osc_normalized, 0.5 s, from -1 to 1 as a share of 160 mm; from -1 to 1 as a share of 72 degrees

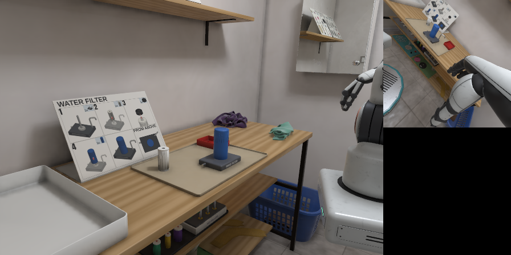R 0 -461 1053, 0 0 -100, 100 0 0, 136, tips 21 -15 175, 30 148 177, 6 149 178, -18 150 173, -40 147 146. Base. Camera 283 806 1240, 34 -91 -25, -93 -35 2

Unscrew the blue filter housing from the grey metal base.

[-0.002, -0.003, -0.077, 0.000, 0.000, 0.000, -1.00, 0.000, 0.000, 0.000, 0.000, 0.000, 0.000, 0.000, 0.000, 0.000, 0.000, 0.000, 0.000, 0.000, 0.000, 0.000, 0.000, 0.002, 0.000]
